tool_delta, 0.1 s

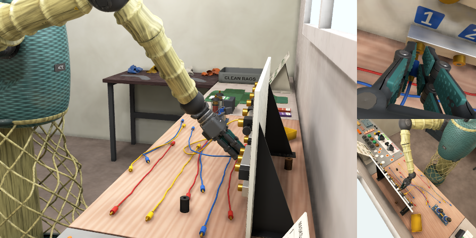R 207 445 1182, 69 70 -18, -26 1 -97, 13. Camera 527, 0 27 96, 100 0 0

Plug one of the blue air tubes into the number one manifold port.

R505500505500500500487
